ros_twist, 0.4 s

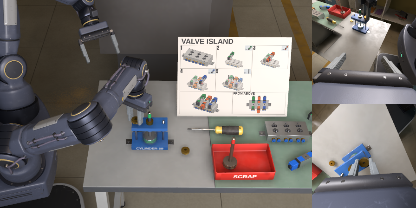R 464 -103 918, 0 0 -100, -69 72 0, 29. L 410 210 978, 16 -74 -65, -98 -16 -6, 110. Base. Camera 245 -1216 2037, 19 71 -68, 97 -26 0

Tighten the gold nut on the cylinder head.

right_twist: {linear: {x: -0.001, y: 0.000, z: -0.002}, angular: {x: -0.01, y: -0.02, z: -2.12}}
right_gripper: {position: 0.000}
left_twist: {linear: {x: 0.000, y: 0.000, z: 0.000}, angular: {x: 0.00, y: 0.00, z: 0.00}}
left_gripper: {position: 0.110}
cmd_vel: {linear: {x: 0.000, y: 0.000}, angular: {z: 0.000}}
